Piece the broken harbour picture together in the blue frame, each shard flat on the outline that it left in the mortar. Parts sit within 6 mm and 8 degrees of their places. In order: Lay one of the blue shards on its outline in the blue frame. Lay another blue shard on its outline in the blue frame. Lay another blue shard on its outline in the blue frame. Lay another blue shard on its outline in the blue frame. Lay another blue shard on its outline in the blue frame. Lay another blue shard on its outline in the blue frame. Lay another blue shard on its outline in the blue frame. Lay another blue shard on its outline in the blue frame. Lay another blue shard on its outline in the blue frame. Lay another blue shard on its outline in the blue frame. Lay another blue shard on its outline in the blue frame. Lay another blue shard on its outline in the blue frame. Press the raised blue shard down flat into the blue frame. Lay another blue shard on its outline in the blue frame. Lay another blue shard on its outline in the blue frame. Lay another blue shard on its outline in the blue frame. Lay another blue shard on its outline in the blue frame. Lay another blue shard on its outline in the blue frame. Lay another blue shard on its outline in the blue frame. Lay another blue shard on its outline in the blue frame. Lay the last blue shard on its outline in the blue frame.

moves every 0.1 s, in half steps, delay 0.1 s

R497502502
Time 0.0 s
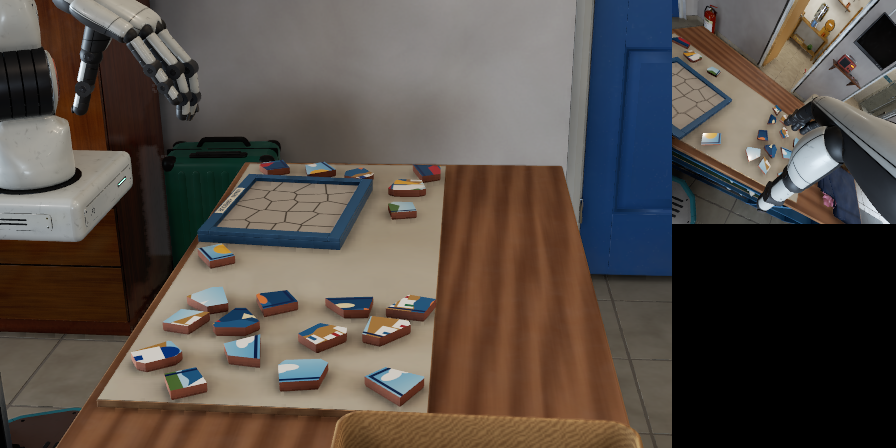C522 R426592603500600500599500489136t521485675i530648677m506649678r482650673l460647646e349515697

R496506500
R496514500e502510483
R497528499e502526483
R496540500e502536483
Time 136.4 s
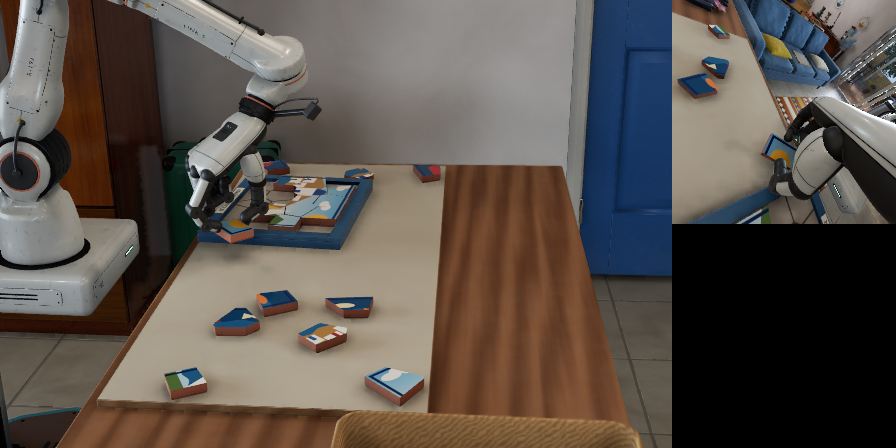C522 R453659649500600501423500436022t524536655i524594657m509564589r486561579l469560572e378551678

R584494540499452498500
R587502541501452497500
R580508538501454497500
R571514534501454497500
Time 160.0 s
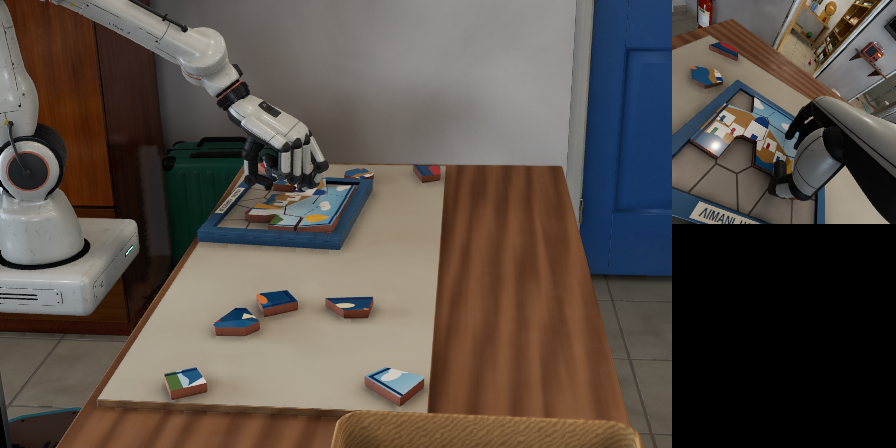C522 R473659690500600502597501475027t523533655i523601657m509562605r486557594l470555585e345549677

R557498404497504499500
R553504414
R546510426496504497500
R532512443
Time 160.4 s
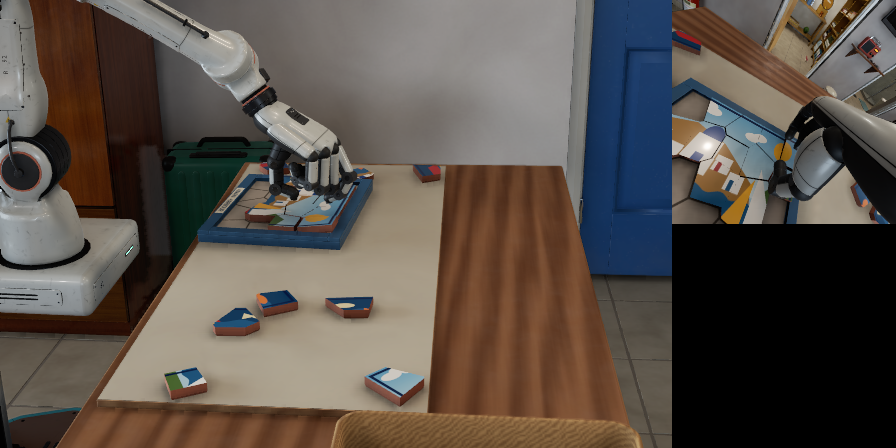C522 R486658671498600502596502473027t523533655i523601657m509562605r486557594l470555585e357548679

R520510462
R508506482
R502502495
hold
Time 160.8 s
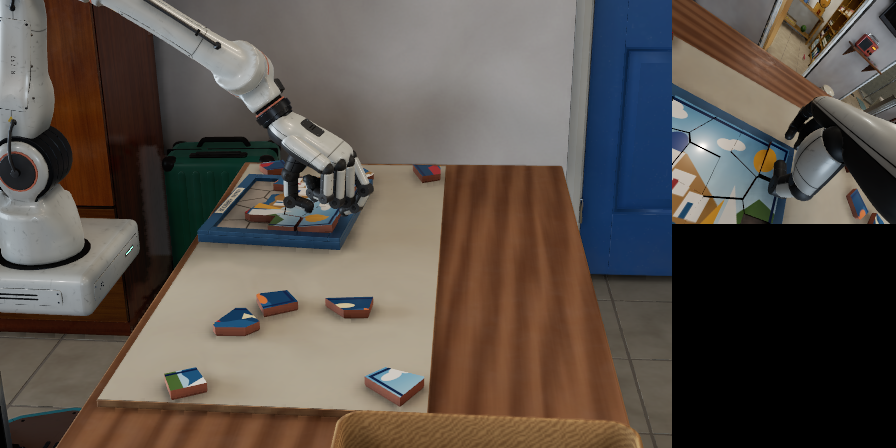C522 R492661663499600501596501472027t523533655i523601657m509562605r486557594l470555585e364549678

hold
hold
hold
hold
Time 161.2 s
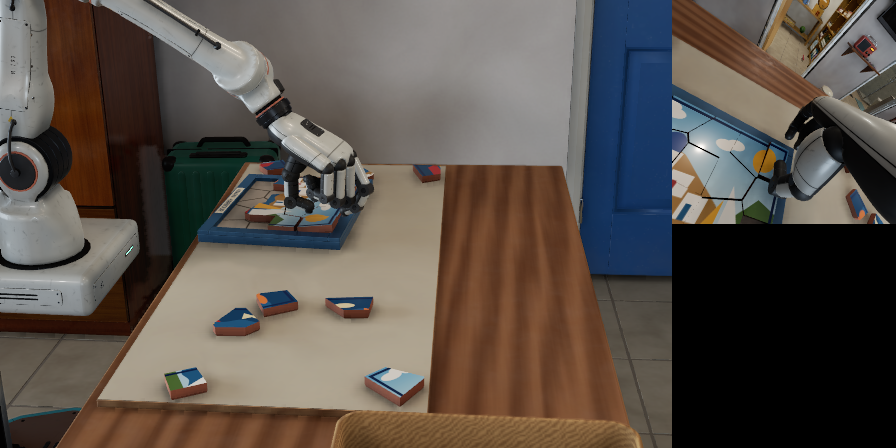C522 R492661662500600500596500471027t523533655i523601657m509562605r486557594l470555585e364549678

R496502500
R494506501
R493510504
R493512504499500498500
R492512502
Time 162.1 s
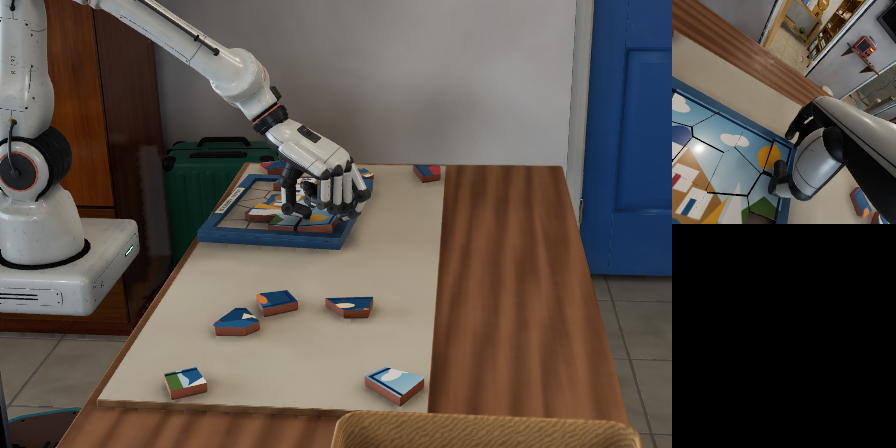C522 R491664663500600500596500471027t523533655i523601657m509562605r486557594l470555585e364549678

R488500502
R488500502
R488500502
R488500502
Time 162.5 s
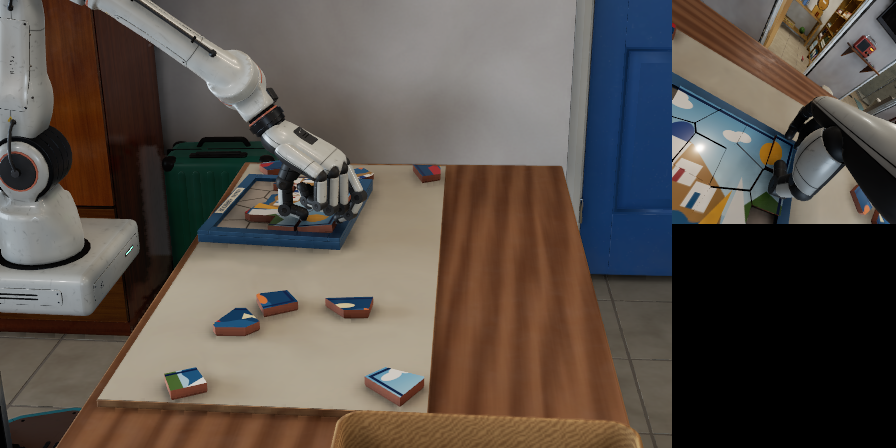C522 R489664664500600500596500471027t523533655i523601657m509562605r486557594l470555585e362549678

R488502502
R488502502
hold
hold
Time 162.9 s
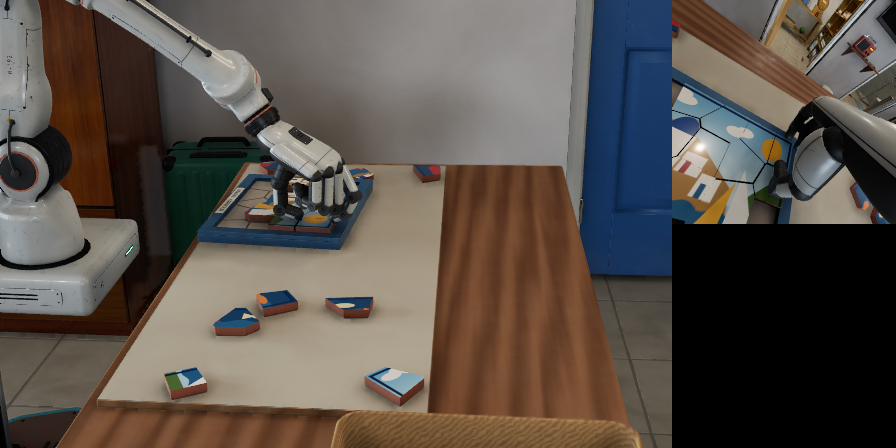C522 R486664664500600500596500471027t523533655i523601657m509562605r486557594l470555585e360549678

hold
Rt499497503i499502503
hold
hold
Ri500501501
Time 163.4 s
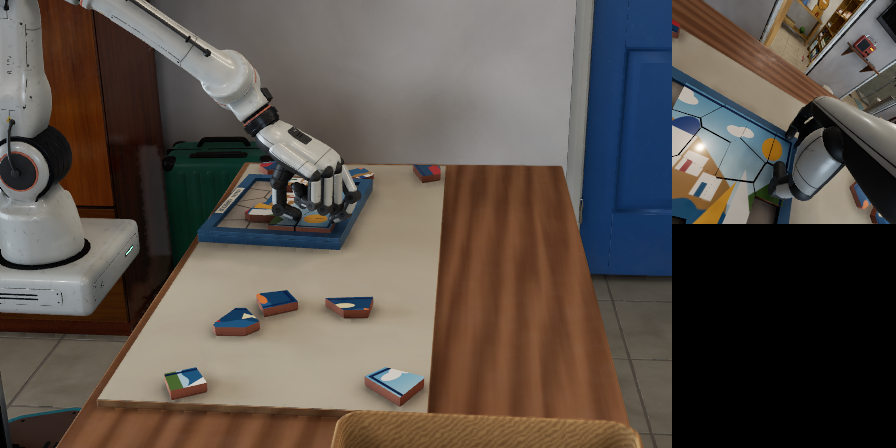C522 R487664664500600500596500471031t523530658i523602659m509562605r486557594l470555585e360549678

R496500500
R496498500
R498492501i500501500
R498486501
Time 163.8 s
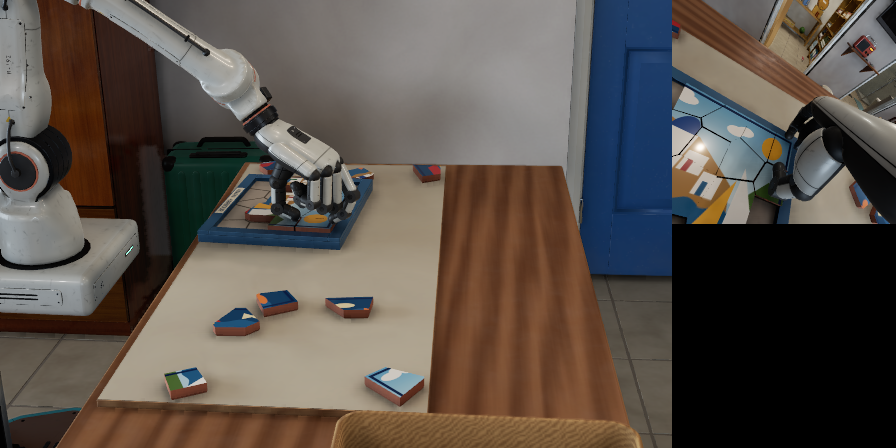C522 R486664664500600500596500471031t522530658i523603660m509562605r486557594l470555585e360548678

R500482509500496500500
R505484525500488500500
R514488550500476500500
R522492581500468500500
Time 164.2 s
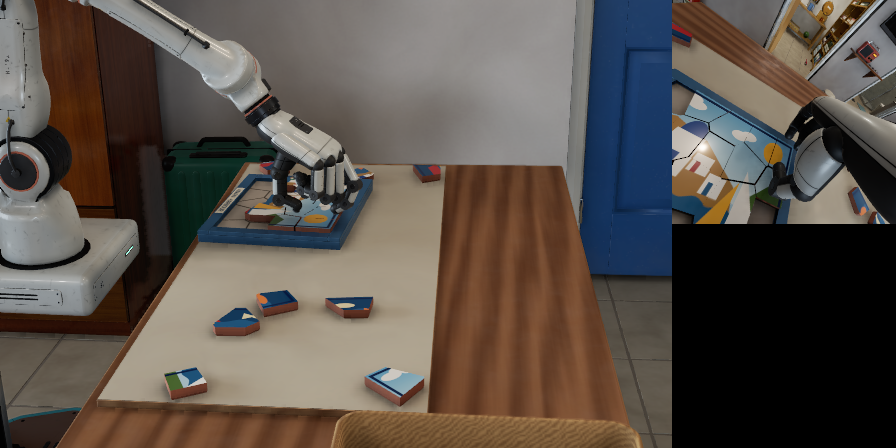C522 R487660668500600500597500478031t522530658i523604660m509562605r486557594l470555585e358548679

R529494603500464500500
R531496609501462502500
R532496611503462501500
R530500612504462500500
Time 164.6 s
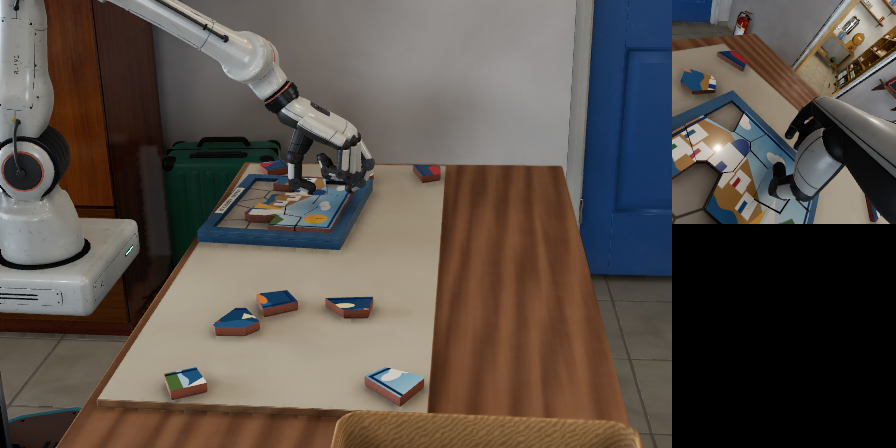C522 R494659690499600498600501505031t522530658i523604660m509562605r486557594l470555585e364549679

R530500612503462498500
R531500609503462498500
R532504611504462500500
R532510611504462500500
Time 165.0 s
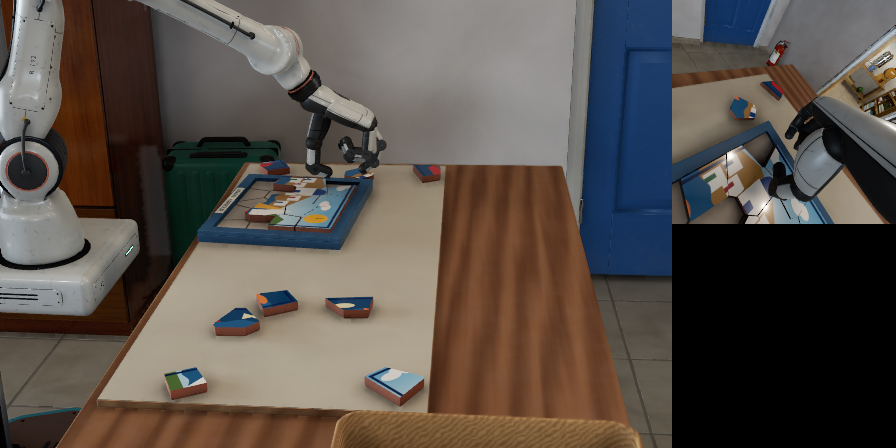C522 R501659714499600498594501533031t522530658i523604660m509562605r486557594l470555585e374550682

R528514604504462500500
R524522592504462500500
R519526572503466498500
R512522551503476498500
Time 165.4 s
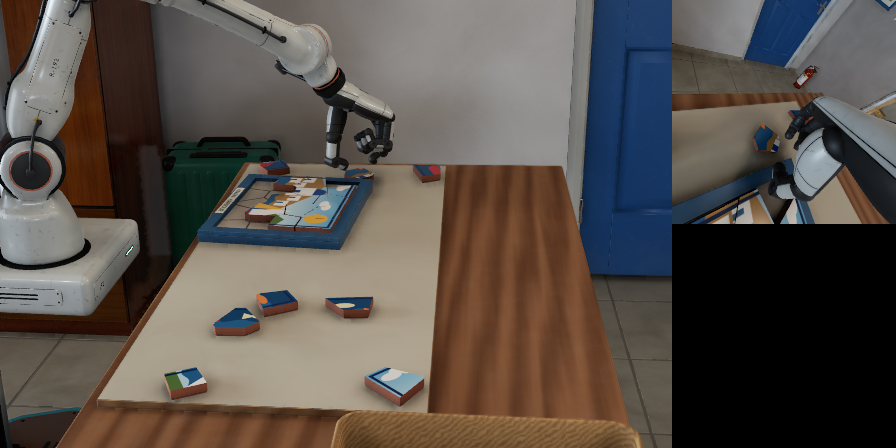C522 R507663735499600498581502559031t522530658i523604660m509562605r486557594l470555585e388555687

R507514528504488500500
R500508509504496500500
hold
hold
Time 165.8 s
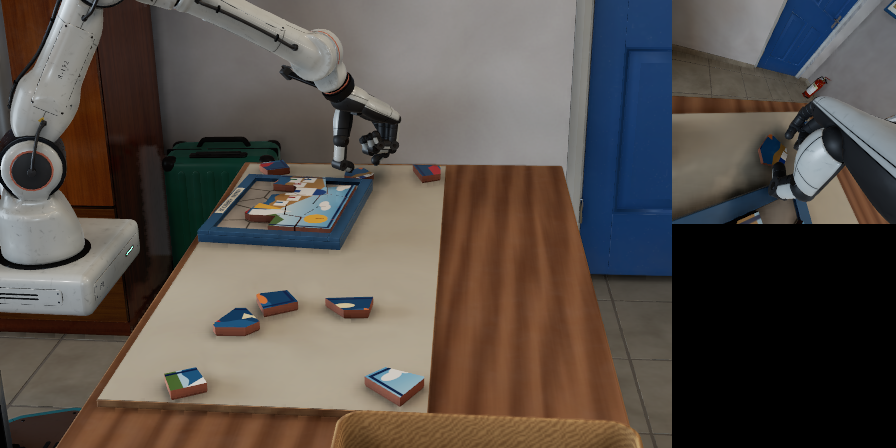C522 R509665741499600499575501566031t522530658i523604660m509562605r486557594l470555585e393557689

hold
R497500499
hold
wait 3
R495506498501498497500
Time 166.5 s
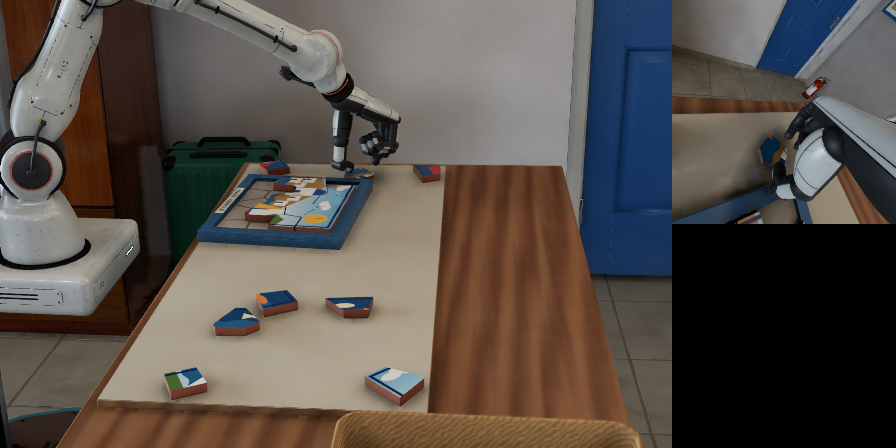C522 R509665741499600500575501566031t522530658i523604660m509562605r486557594l470555585e393557689

R491512500
R493514499
R496514500
R497514499
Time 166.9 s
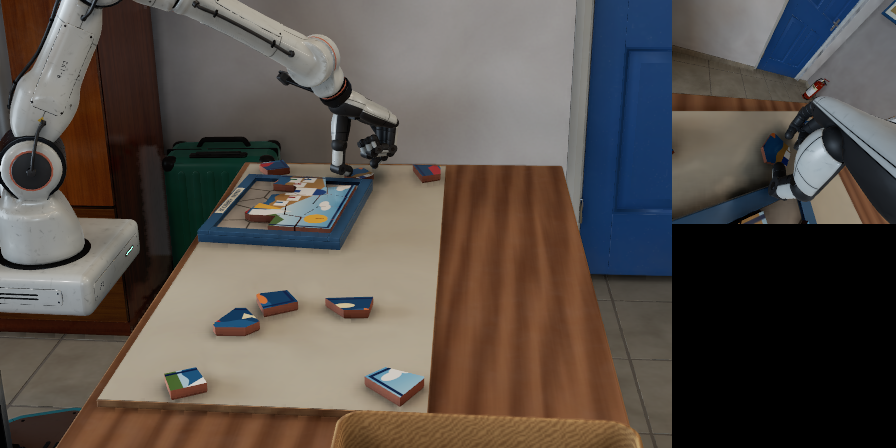C522 R508668741500600500575500566031t522530658i523604660m509562605r486557594l470555585e393557689

R497510499
hold
R496504497
hold
hold
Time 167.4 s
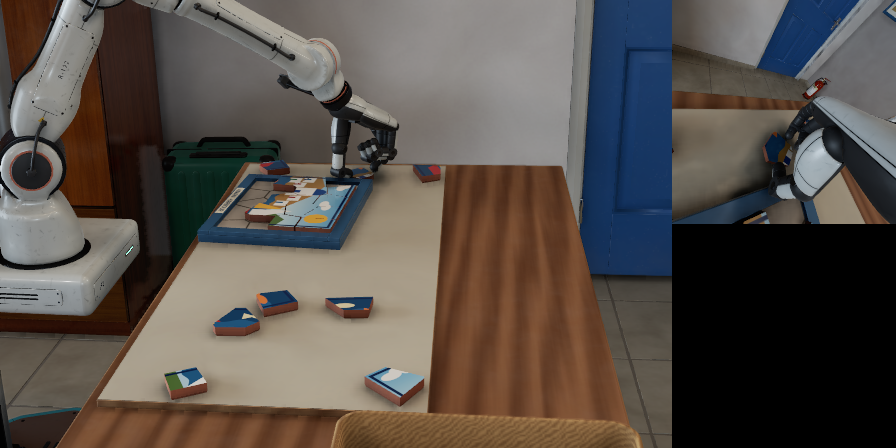C522 R508669741500600500575500566031t522530658i523604660m509562605r486557594l470555585e394558689

Rt501505497i501495497
hold
Ri501496497
Ri500497499
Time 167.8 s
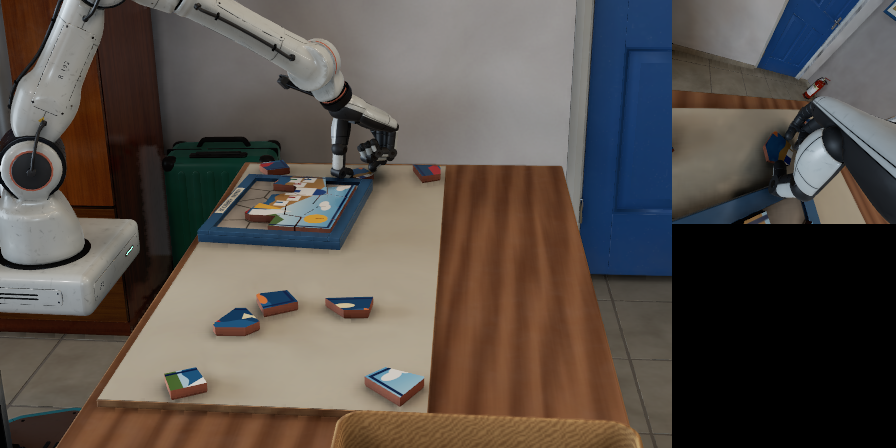C522 R508669741500600500575500566025t523534655i524600657m509562605r486557594l470555585e394558689

Rt499496502i500495500
Rt499499501i500498499
Rt500505499i501494497m500500497r500500497l501501497
Rt501512497i502490495m500499495r500500496l501501496
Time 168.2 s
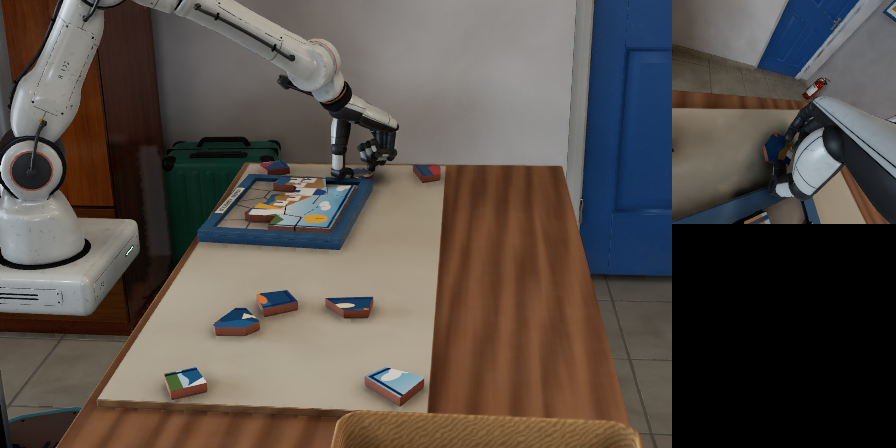C522 R508669741500600500575500566025t523533656i524596657m509562605r486557594l470555585e394558689

Rt501513497i502489496r500500496
Rt501516494i502486495m500500495r500500496l501501496
Rm500500495r500500496
Rr500501496l501501497
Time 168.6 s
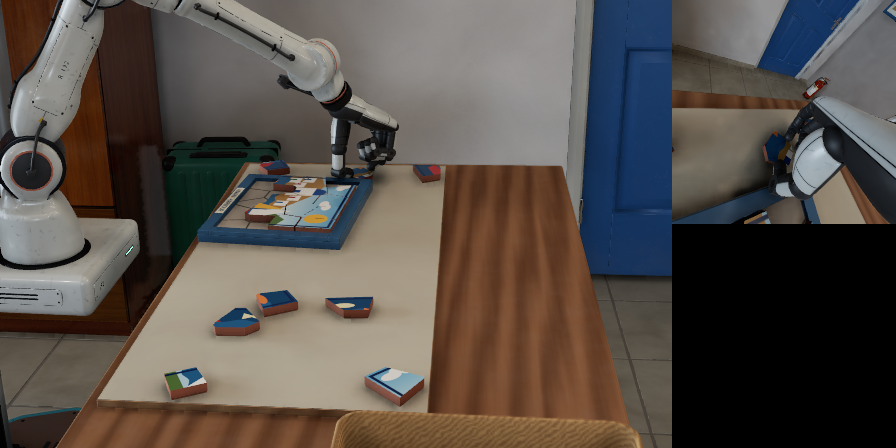C522 R508669741500600500575500566024t523534656i524597656m509561600r486557589l470556580e394558689

Rm500500496r500501496l500501497
R499498498t501514494m500500496r500501496l500501497
R499496498
R497486499t501513495i502486495m500501496r499501496l500501497
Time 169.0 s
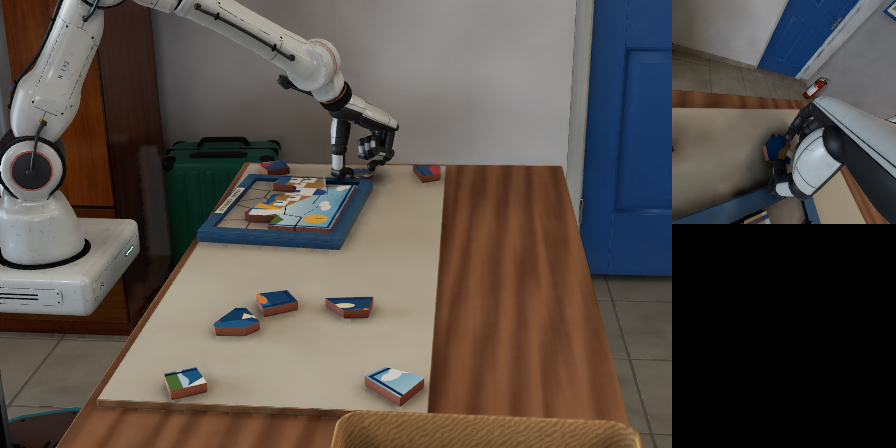C522 R508669741500600500575500566024t523534655i524597657m509561594r486558584l470558576e394558689

R497472499t501508497i502490497l500501497
R490462494500494500500i502491497m500502498r499501497
R477462483500484500500t500507498i501492497m500502498r500502499
R457466469500476500500t500508497i501491496
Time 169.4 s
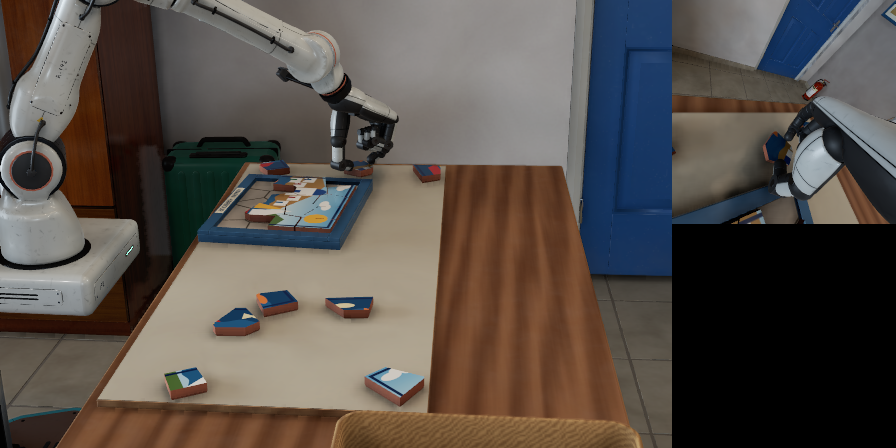C522 R507664741500600500574500568024t524534655i524597657m509562590r486559580l469559573e392556689

R436472451500468500500t501510497i502489496r500502499
R422478438501462502500t501511496i502488495
R418486435501460502500t501513496i502487495
R419494437500460504500t501514495i503485494
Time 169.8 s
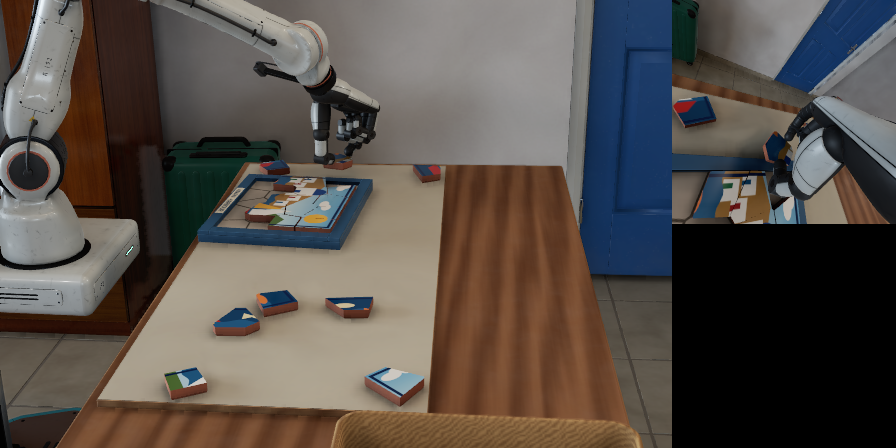C522 R495658731502600500556499583025t524534655i524597657m509564589r486561579l469559572e383553683

R419502437500460504500t501515495
R426510441500460504500
R431514447498460505500
R447514458498466505500
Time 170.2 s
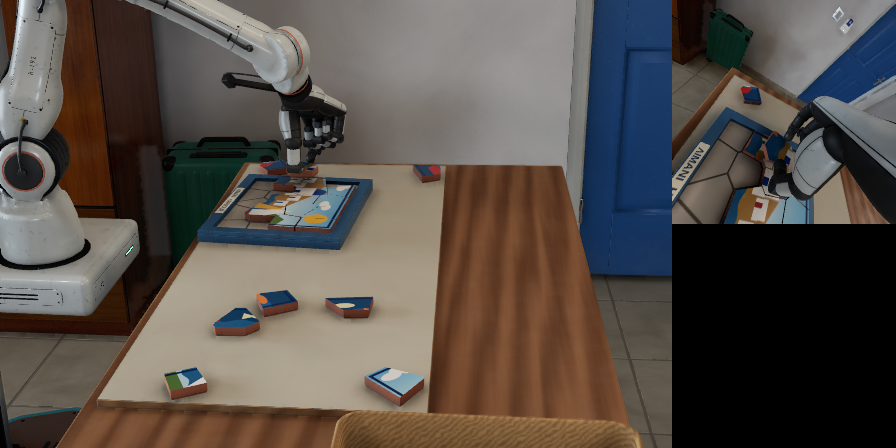C522 R479657718503600501529498596025t524534655i524597657m509564589r486561579l469559572e375550679

R463514470497476504500
R480510484497486504500
R489504492
hold
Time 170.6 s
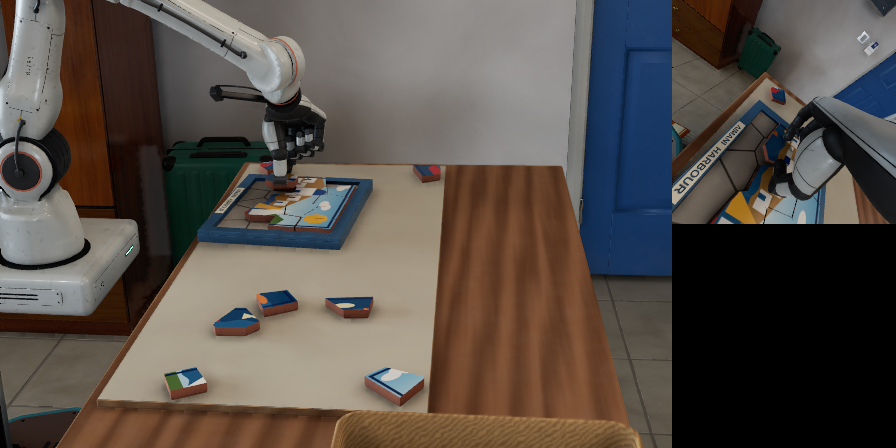C522 R471660711502600501511499599025t524534655i524597657m509564589r486561579l469559572e375550678

hold
hold
hold
hold
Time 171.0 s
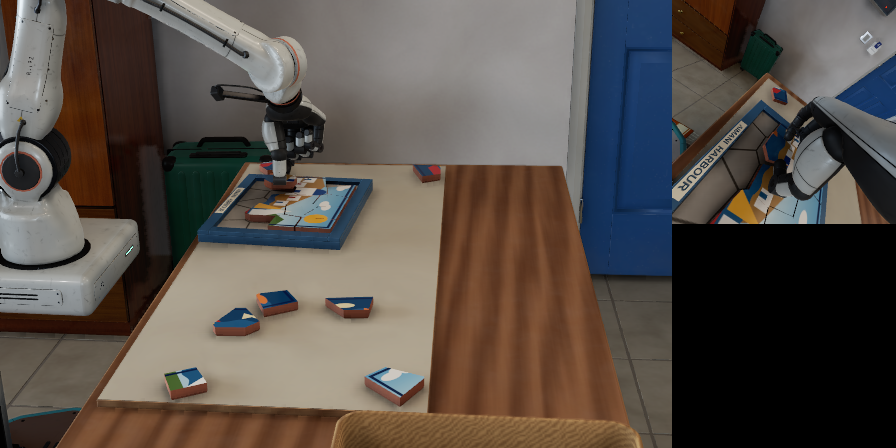C522 R471660711500600500510500599025t524534655i524597657m509564589r486561579l469559572e375551678

hold
R496502500502498499500
R492506498503496498500
R489508497503496498500
R492510498
R495512498
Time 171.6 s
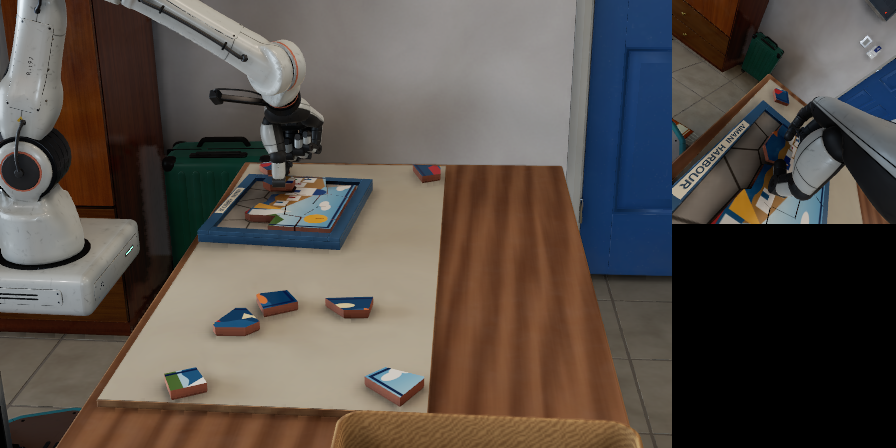C522 R470661711501600502508498600025t524534655i524597657m509564589r486561579l469559572e375551678

R497512499
R500510500
R503508501
R503506501
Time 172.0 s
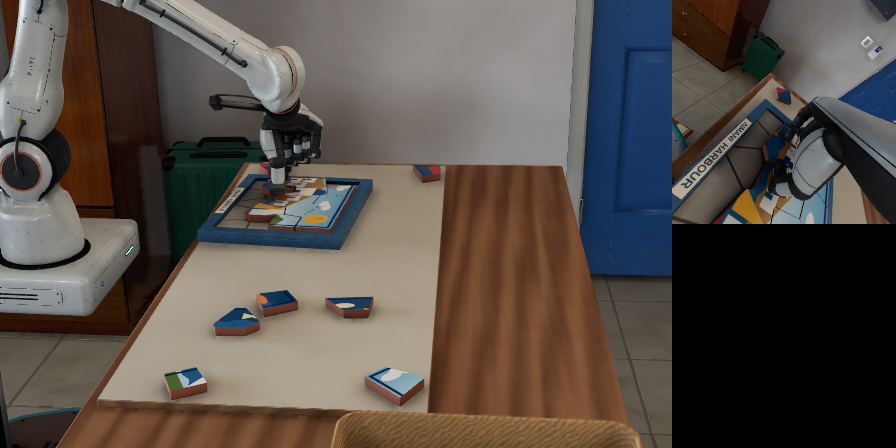C522 R470663711501600502508498600025t524534655i524597657m509564589r486561579l469559572e377551678

R500504500
R497504499
hold
R497502499
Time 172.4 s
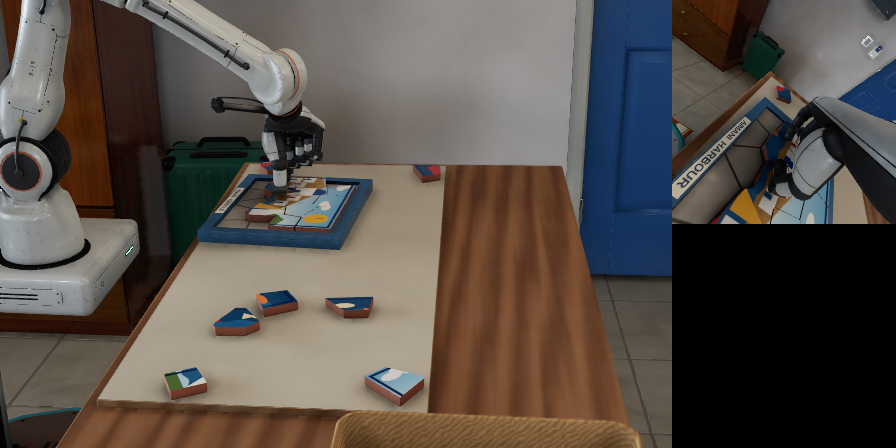C522 R470665711501600502508498600025t524534655i524597657m509564589r486561579l469559572e378551678

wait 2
Rt500514496
Rt500507498i501493497
Rt501500500i500501500
Rt500499500
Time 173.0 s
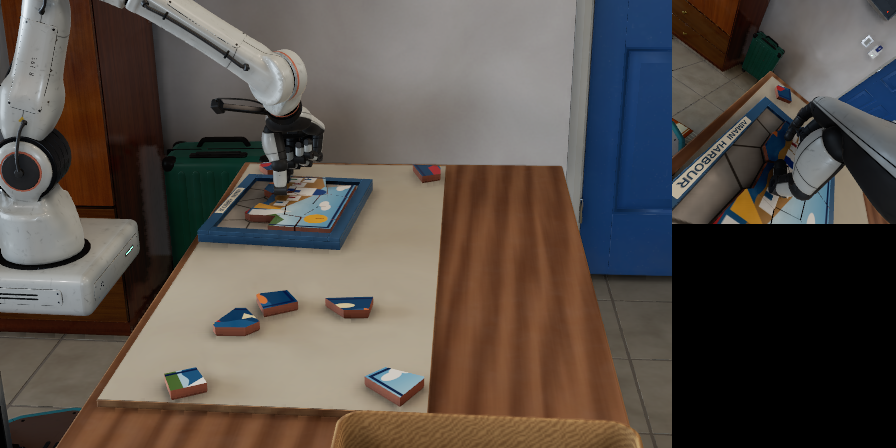C522 R470665711501600502508498600025t523534655i524597657m509564589r486561579l469559572e378551678

Rt500498500i500502500
Rt499495503i499505501m500499504r500499502l500499502
Rt499496503i499506503m500499508r500495505l501496504
Rm500499508r500497509l501497507
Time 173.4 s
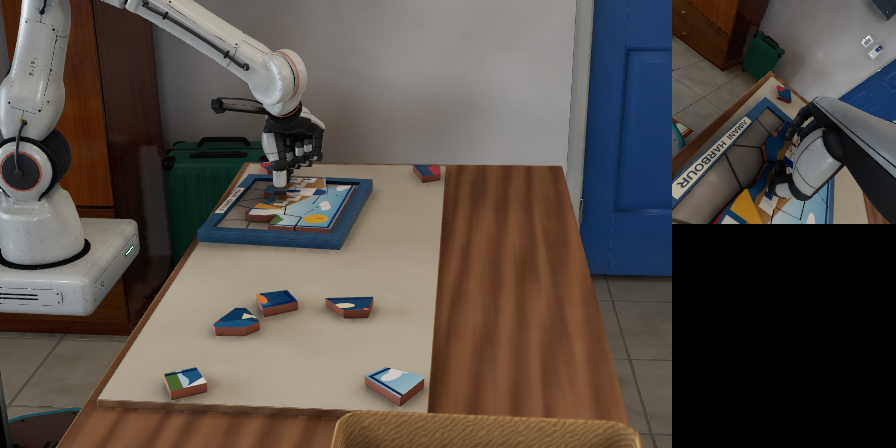C522 R470665711501600502508498600028t523532656i524600657m509564589r486561580l469559573e378551678

Rt497499502i499501502m500500509r500499505l501499504
R497502499i499501501m500500508r500500503l501500503
R497500499t498499501m500499507r500500503l500500502
R497494499t500499500l500500502
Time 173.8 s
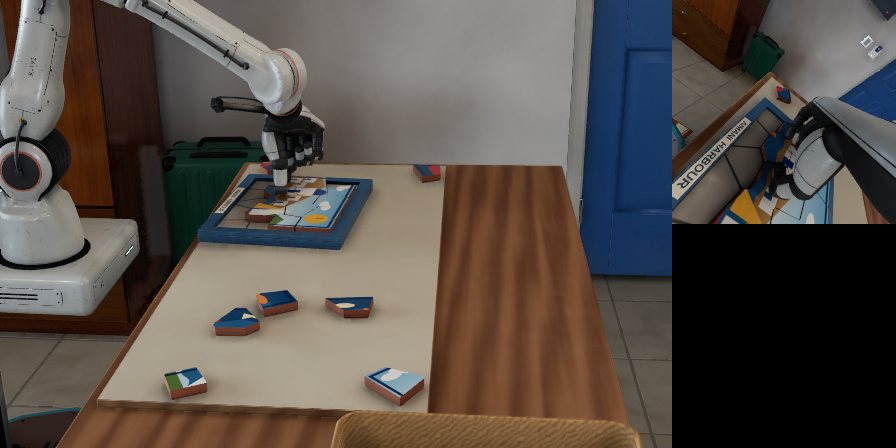C522 R470664711501600502508498600031t521531658i523603660m509563601r486557587l470556579e378551678

R496486497t501498500r500500503l500500502
R497482486502506499500t501500500r500500503l501500502
R494484469502520499500t501500500r500500503l501500502
R491488439501534502500r500500503l501500503
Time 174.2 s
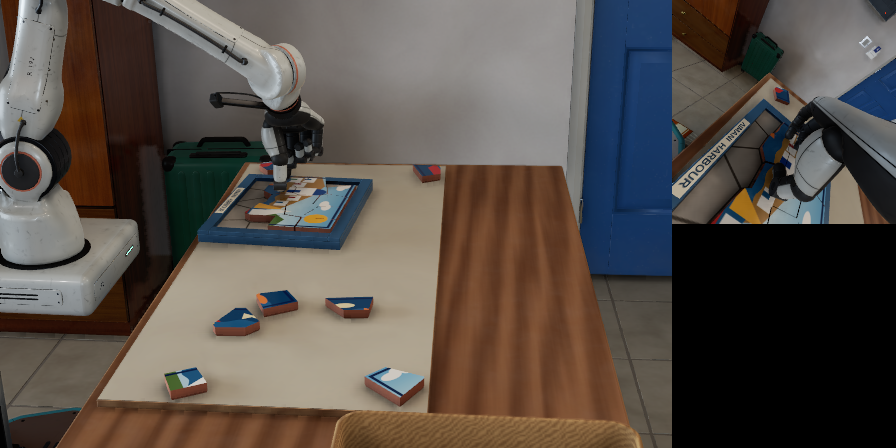C522 R470662710502600502510498600032t522529659i522604660m509561605r486557591l469556582e376551678

R489488406498544501500
R489492385498550501500
R488494383498552501500
R488498383498552501500
